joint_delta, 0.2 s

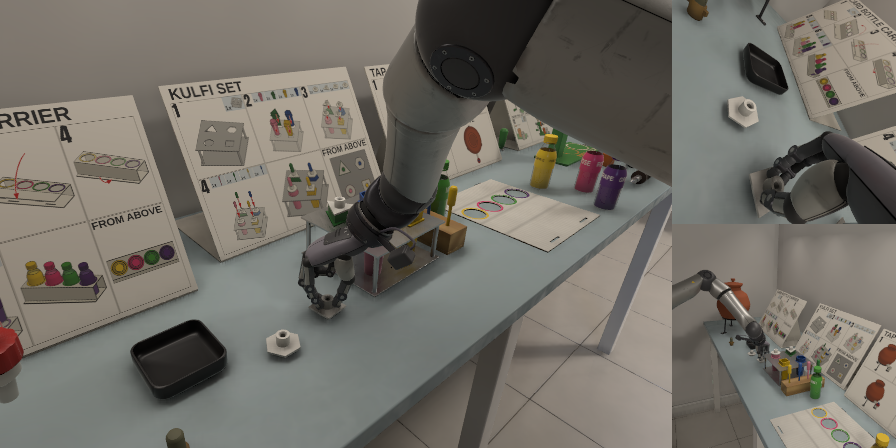R joints 116 15 -53 99 -70 56 60, 425 -469 22, 0 0 -100, 100 -7 0, 10, tips 12 25 104, 20 46 105, 6 49 105, -8 34 53. Torso joints 696. Base. Camera 389 27 399, 5 -89 -46, -100 -6 2

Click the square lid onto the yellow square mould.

R513494488506486505511490t501511496i499494498m499495498r500500498
